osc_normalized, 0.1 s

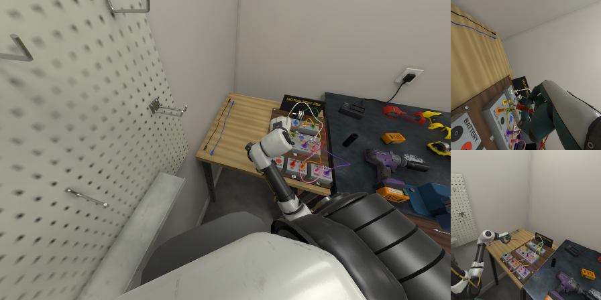R 383 -423 181, 7 -61 -79, 91 -29 31, 0, tips 18 35 106, 19 56 108, 6 46 62, -10 43 56, -22 42 50. Base. Head -22 53. Camera 61 -32 666, 55 -22 -81, -37 -93 0

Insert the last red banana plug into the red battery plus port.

[-0.064, -0.011, -0.042, -0.075, 0.060, 0.054, 1.00, 0.000, 0.000, 0.000, 0.000, 0.000, 0.000, 0.000, 0.000, 0.000, 0.000, 0.000, 0.000, 0.000, 0.000, 0.000, 0.000, 0.000, 0.000, 0.000, 0.000]
